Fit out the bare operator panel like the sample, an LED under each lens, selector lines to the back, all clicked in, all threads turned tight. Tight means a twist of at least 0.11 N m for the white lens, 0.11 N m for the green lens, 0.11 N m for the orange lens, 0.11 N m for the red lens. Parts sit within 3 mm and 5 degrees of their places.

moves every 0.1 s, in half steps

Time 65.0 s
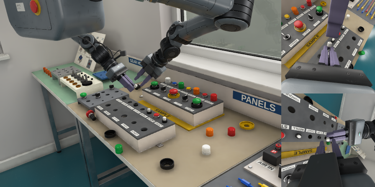C522 R488601536437571533438429533027e562525450 L481610540562571467453501412008e382524600

R489514503501502499500
R486516505
R487514507
R489512505
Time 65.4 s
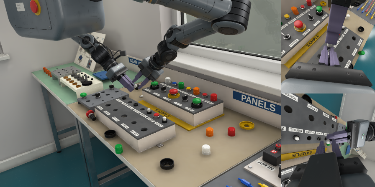C522 R486604537438571534438429534027e561527452 L481610540562571467453500412008e382524600

R490512504500500500474
R493510504
R496506504
R497502503
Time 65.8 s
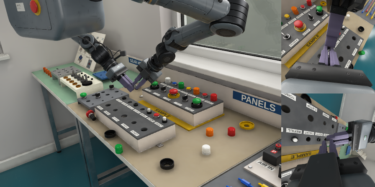C522 R484606538438571534438429534012e560529453 L481610540562571467453500412008e382524600

hold
hold
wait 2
L500500500499500499514
hold
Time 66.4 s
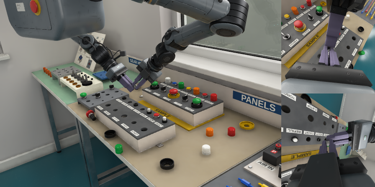C522 R484606538438571533437430534012e560529453 L481610540563571467453500412008e382524600

hold
hold
L500500500
hold
L493492504
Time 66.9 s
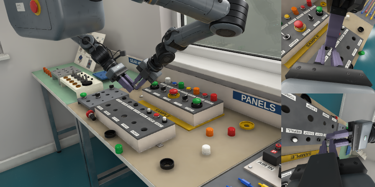C522 R484606538438571534438429534012e560529453 L481610540563570467453500412022e382525600

L479476512
R497504506496500493500 L464466520498498504500
R491510517491500481500 L456464529498494510500
R491516525485498473500 L451474541498488516500
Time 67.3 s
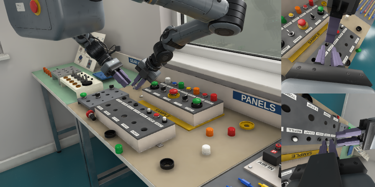C522 R483607540443576531433435536012e559528458 L474604544561572468455498411022e373518601

R491522525484498469500 L449492554494482522500
R492526521484500469500 L449508560494480528500
R495530515484500469500 L450514564497478528500
R497532514484500469500 L450518564497476528500e483476500
